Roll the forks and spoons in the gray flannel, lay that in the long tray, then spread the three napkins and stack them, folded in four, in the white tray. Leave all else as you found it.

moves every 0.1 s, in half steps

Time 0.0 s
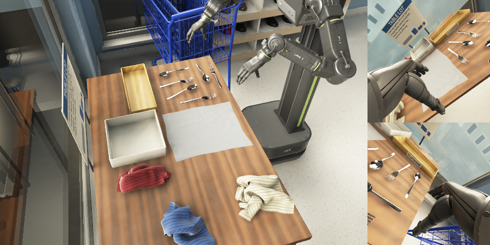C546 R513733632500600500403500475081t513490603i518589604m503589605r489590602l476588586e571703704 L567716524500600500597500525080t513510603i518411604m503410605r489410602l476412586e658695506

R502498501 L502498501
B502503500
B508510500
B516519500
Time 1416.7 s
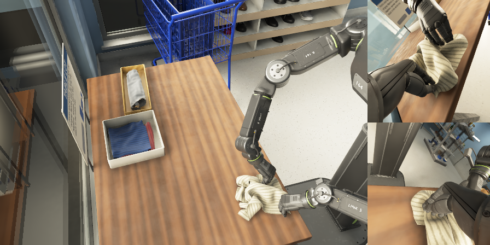C546 R578766423502600499586498449000t512538605i518541605m505537605r489538602l477540592e586678483 L591766389497600501596503473000t512470605i518459605m502461606r489462602l476460592e655684333

R503472505t503520491m499495497 L499472502i498512495
R501472504 L500470500t503479492
R501470504 L499472502
R501470504t504519492i499487494 L497470501i496508496
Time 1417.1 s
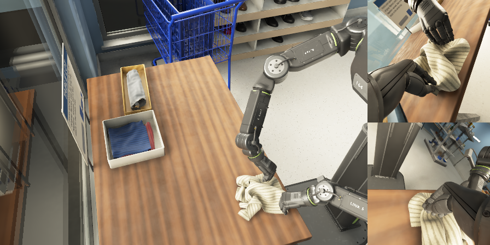C546 R578762424502600499586498449000t511539604i517541605m502537605r489538602l477540592e584674485 L590762389497600501596503473000t511469605i521462604m502461606r489462602l476460592e655681332

R502470507t502497500i500501500m501504500r500504500l500504500 L497472501
R501472504i501500500 L500472500m502507496
R503476505t502498500 L500476500
R501482503t502507498i500493498m500501500 L499480502
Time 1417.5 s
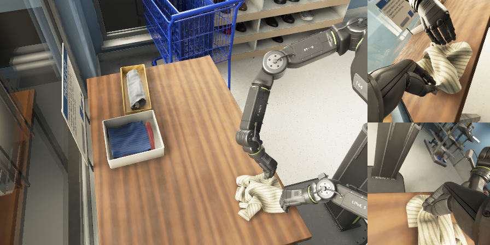C546 R577757424502600499586498449000t512537604i518544606m503540604r489542602l477543592e582671487 L590758389497600501596503473000t511468604i520460605m502460606r489462602l476460592e655679330

R501488503t502513495i499491496m500499499 L499488502
R501492503t501510496i498492497
R501496503t501505498i498495498m501500500 L501496503
Rt502507497i498493497m500499500
Rt502509497i499491497
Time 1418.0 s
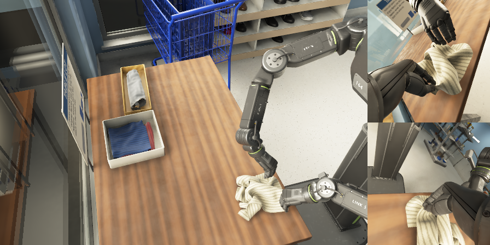C546 R577756424502600499586498449000t512540603i518544606m503540604r489542602l477544592e582670488 L590756389497600501596503473000t511468604i520460605m502460606r489462602l476460592e655678330

Rt502509496
Rt502507497i499492497
Rt501502499i499495498m500501500
Rt501501500
Rt502504499
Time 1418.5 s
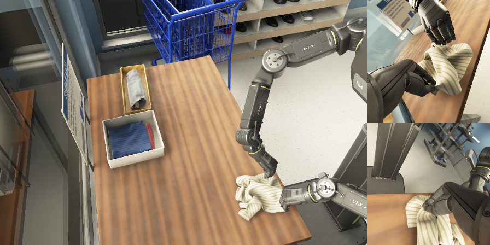C546 R577756424502600499586498449000t511538604i518542605m503540604r489542602l477544592e582670488 L590756389497600501596503473000t511468604i520460605m502460606r489462602l476460592e655678330

Rt502505498i500496498m501500500
Rt502504499i500497499
Rt502504499
Rt502507498i499495498
Rt501504499i499496499
hold
Ri499497499
hold
Rt501503499m500501501l500501500 L501498503
R501498503500502500500t501495500i500503500m499508501r500507501l499507501 L501496503
R501496504t501483501i500515501m499516502r500513501l499514501 L502492501499502502500
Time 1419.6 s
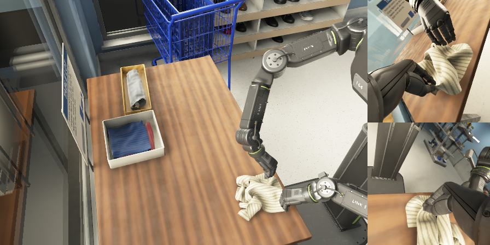C546 R577756424502600499586498449000t512536604i518544606m503543605r489546602l476548592e582670488 L590756389497600501596503473000t511468604i520460605m502460606r489462602l476460592e655678330

R500496506500504500500t501478501i501521500m500526503r500522501l500520500 L501486498
R498494506500504500500t500480500i500519499m500517500r500516500l501517499 L502480494501502504500
R497492508500506500500t500488499m500510498r500511499l501510499 L501474492503502505500
R496490507500506500500m500503498l501505499 L501470490502502507500
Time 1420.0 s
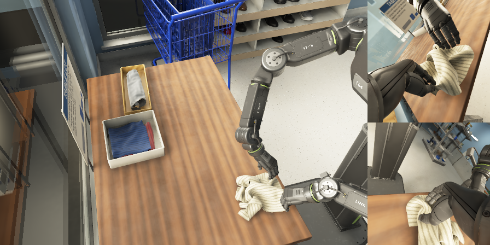C546 R577755425502600499585498447037t513514605i518565606m503564605r489565602l476566592e582669489 L589753388495600502596505472000t511468604i520460605m502460606r489462602l476460592e657677329

R497490508500508500500 L501468492502502507500
R497490508500508500500 L501468492502502507500e508478488
R497492509500508500500 L501468492502502507500
R495492509500508500500 L501468490502502507500
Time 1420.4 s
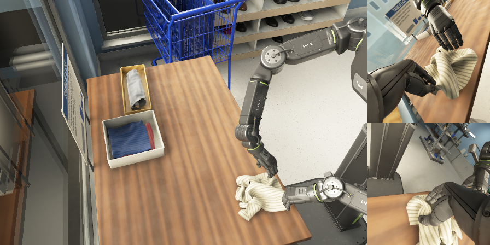C546 R576754426502600499582498443039t513513604i518565606m503565605r489566602l477568591e581668491 L589747386491600503595509471000t511468604i520460605m502460606r489462602l476460592e659673327

R497492509500508500500 L501468490503502505500
R497490508500508500500 L503468491503504505500
R497490508500506500500 L503466491502504507500
R496490507500506500500 L501466490502504507500
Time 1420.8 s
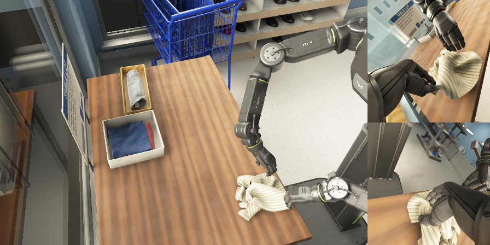C546 R575753427502600499580498440039t513513604i518565606m503565605r489566602l477568591e581667493 L589742384488599504594513470000t511468604i520460605m502460606r489462602l476460592e662670324

R497490509500506500500 L501466492502502507500
R497490509500508500500 L501468492502502507500
R497492509499508502500 L501468490502502507500
R495492509499508502500 L501468490502502507500
